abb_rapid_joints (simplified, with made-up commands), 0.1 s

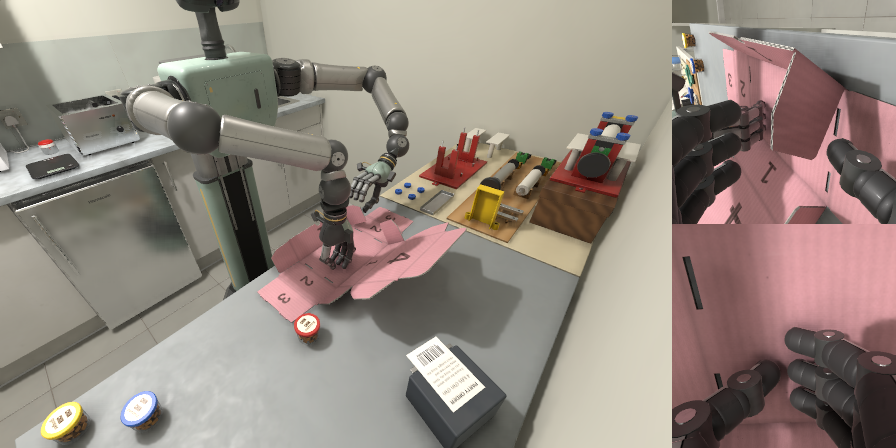R joints 96 10 -115 78 -70 10 70, 572 -63 21, 0 -4 -100, 3 100 -4, 4, tips 0 -12 145, 23 10 146, 0 10 147, -23 10 147. L joints 78 65 -99 105 -32 33 45, 498 147 90, 2 -85 -53, 6 53 -84, 57, tips 0 38 145, 23 -36 146, 0 -36 146, -23 -37 146. Torso joints 739. Base. Camera 1010 -502 613, -56 58 -59, 74 68 -4
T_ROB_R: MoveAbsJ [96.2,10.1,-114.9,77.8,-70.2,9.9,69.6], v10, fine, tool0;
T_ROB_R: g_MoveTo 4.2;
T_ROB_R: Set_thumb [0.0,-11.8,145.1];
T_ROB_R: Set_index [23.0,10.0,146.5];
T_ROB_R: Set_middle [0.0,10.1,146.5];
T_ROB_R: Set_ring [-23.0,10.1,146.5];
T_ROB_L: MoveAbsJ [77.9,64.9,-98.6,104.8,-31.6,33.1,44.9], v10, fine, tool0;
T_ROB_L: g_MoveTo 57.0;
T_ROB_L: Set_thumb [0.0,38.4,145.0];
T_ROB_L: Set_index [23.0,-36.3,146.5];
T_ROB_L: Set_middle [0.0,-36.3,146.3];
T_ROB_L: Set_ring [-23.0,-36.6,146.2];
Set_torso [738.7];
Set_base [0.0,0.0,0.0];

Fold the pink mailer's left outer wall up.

T_ROB_R: MoveAbsJ [95.1,9.4,-115.7,76.9,-69.6,9.4,69.3], v80, fine, tool0;
T_ROB_R: g_MoveTo 14.5;
T_ROB_R: Set_thumb [0.0,-11.7,145.2];
T_ROB_R: Set_index [23.0,23.0,151.3];
T_ROB_R: Set_middle [0.0,20.9,150.4];
T_ROB_R: Set_ring [-23.0,18.4,149.7];
T_ROB_L: MoveAbsJ [79.2,66.2,-99.2,98.8,-37.1,40.5,42.2], v300, fine, tool0;
T_ROB_L: g_MoveTo 35.7;
T_ROB_L: Set_thumb [0.0,26.4,145.0];
T_ROB_L: Set_index [23.0,-24.3,146.5];
T_ROB_L: Set_middle [0.0,-24.3,146.3];
T_ROB_L: Set_ring [-23.0,-24.6,146.2];
Set_torso [737.7];
